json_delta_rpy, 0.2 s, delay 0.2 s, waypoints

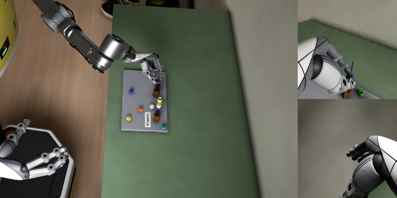R 362 -419 558, 54 84 7, 84 -54 -4, 104, tips 9 -10 133, 25 112 135, 7 113 135, -11 113 131. L 614 161 111, 50 -40 -77, -62 -79 0, 4, tips 16 -36 134, 17 -64 135, 7 -48 71, -11 -45 63. Base. Camera 586 -930 1444, 0 60 -80, 99 11 9

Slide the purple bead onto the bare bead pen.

{"right": {"position": {"x": -0.2, "y": 0.6, "z": 0.7}, "rotation": {"roll": -0.1, "pitch": -0.1, "yaw": 0.0}}, "left": {"position": {"x": -0.1, "y": 0.5, "z": -1.2}, "rotation": {"roll": -0.1, "pitch": 0.0, "yaw": 0.0}, "grip": 0.00, "thumb": {"thumb_x": 0.0, "thumb_y": -2.0, "thumb_z": -1.0}, "index": {"index_x": 0.0, "index_y": 2.0, "index_z": -1.0}, "middle": {"middle_x": -0.1, "middle_y": 0.1, "middle_z": 0.0}, "ring": {"ring_x": 0.0, "ring_y": 0.0, "ring_z": 0.1}}, "base": {"forward": 0.3, "left": -0.6, "turn_left": 0.0}}
